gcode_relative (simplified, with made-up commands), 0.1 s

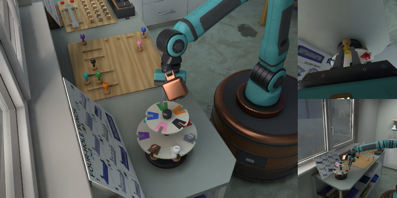R 712 217 131, 14 29 -95, -90 44 0, 22. Camera 1050 970 956, -23 -68 -70, -94 35 -2

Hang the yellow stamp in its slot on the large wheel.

G91 G1 X3.9 Y7.8 Z-1.2 A0.0 B0.0 C0.0 S0.0
